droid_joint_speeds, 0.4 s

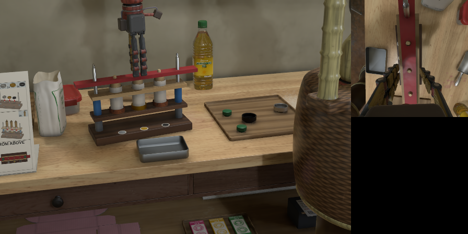R joints -32 41 21 64 0 54 -51, 645 383 227, -1 -1 -100, 99 -12 -1, 56. Torso joints 329. Camera -885 1020 742, 82 -42 -39, -46 -89 -3

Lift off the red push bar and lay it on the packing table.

[0.00, 0.03, 0.02, 0.00, 0.00, -0.05, 0.00, 0.58, 0.000]
